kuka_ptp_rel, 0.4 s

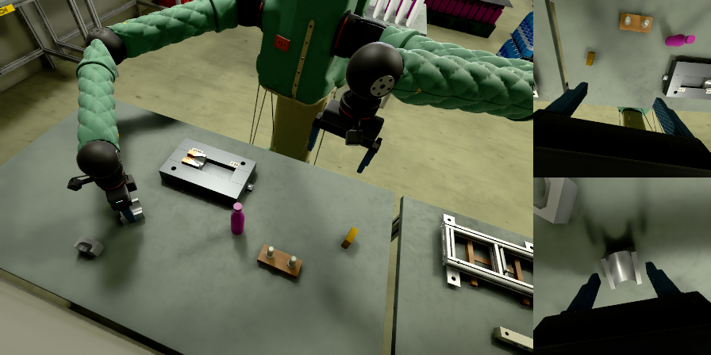R joints 81 33 -85 83 -98 89 -97, 898 -145 50, 0 0 -100, -55 -84 0, 77. L joints 118 64 -100 118 108 -98 55, 641 331 326, 0 0 -100, 0 -100 0, 110. Torso joints 640. Base. Camera 1098 354 763, -57 -23 -79, -48 87 9

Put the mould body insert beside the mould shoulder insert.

R: PTP_REL {A1 -0.49, A2 -0.02, A3 -0.22, A4 -0.13, A5 -0.36, A6 -0.55, A7 -0.08}
